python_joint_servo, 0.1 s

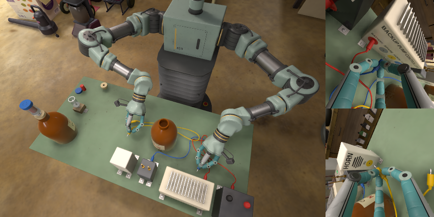R joints 104 30 -118 120 66 -89 -45, 587 -135 105, 74 -5 -67, -67 4 -74, 9, tips 0 -10 145, 13 6 146, -12 5 146. L joints 95 50 -106 106 70 -54 -113, 630 223 90, 64 -22 -74, 69 -25 68, 8, tips 0 9 146, 12 -6 147, -13 -6 147. Torso joints 247. Base. Camera 828 139 850, -47 -20 -86, -34 94 -3
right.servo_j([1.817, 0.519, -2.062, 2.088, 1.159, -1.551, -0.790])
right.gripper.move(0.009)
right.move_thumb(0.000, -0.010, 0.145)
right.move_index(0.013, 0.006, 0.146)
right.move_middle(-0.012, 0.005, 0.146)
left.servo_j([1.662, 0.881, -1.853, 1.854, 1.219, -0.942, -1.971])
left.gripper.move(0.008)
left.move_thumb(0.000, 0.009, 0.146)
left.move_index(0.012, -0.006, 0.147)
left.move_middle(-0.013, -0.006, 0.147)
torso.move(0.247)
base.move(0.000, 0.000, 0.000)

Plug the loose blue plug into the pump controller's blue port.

right.servo_j([1.878, 0.511, -2.017, 1.996, 1.196, -1.471, -0.933])
right.gripper.move(0.000)
right.move_thumb(0.000, -0.009, 0.145)
right.move_index(0.009, 0.005, 0.144)
right.move_middle(-0.008, 0.005, 0.144)
left.servo_j([1.725, 0.928, -1.831, 1.917, 1.172, -1.039, -1.806])
left.gripper.move(0.000)
left.move_thumb(0.000, 0.008, 0.145)
left.move_index(0.006, -0.004, 0.144)
left.move_middle(-0.007, -0.004, 0.145)
